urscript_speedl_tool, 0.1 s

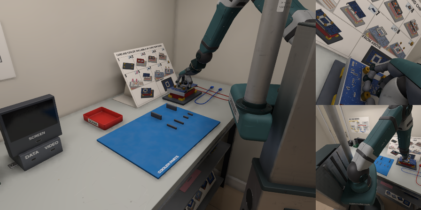R 151 411 1075, 0 100 1, -49 -1 87, 0, tips 9 36 106, 26 55 108, 7 44 70. Base. Camera 478, 1 43 90, 100 -2 0

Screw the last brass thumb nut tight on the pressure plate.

speedl(in_tool([0.000, 0.000, 0.000, 0.00, 0.00, 0.00]), a=5)
rq_move(255)
set_thumb([0.013, -0.011, 0.001])
set_index([0.000, 0.000, 0.000])
set_middle([0.000, 0.000, 0.000])
set_base([0.000, 0.000, 0.00])
